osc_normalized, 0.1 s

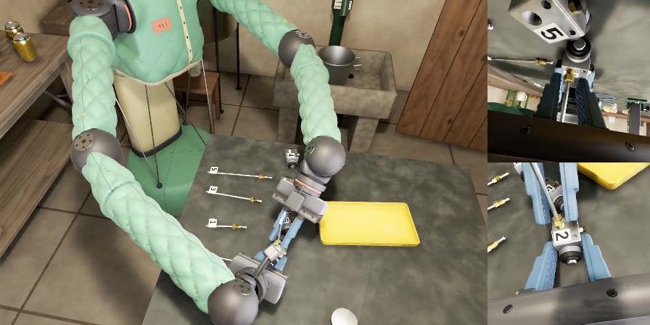R 988 -408 26, -21 81 -54, 97 25 0, 32. L 977 -377 56, 7 -74 -67, 100 9 0, 20. Camera 1232 -762 786, -47 50 -73, 72 69 0

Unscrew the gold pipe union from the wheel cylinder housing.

[0.000, 0.000, 0.000, 0.000, 0.000, 0.000, 0.98, 0.000, 0.003, -0.001, 0.000, 0.002, -0.063, 0.64]
